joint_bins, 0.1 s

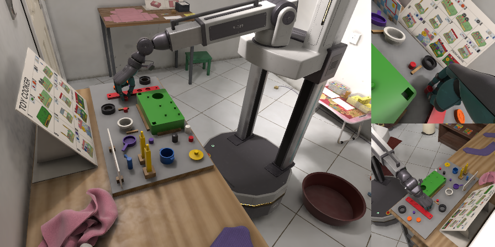R joints 21 79 115 14 -44 -24, 705 -203 878, -1 0 -100, 100 -8 -1, 2, tips 14 39 120, 24 64 123, 5 47 120, -8 30 73, -17 31 65. Torso joints 696. Base. Camera 1080 703 1473, -49 -62 -61, -80 59 4

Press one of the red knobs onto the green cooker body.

128 133 122 133 121 118 0 128 128 128 128 128 128 128 128 128 128 128 126 128 128 127 128 128 128 128
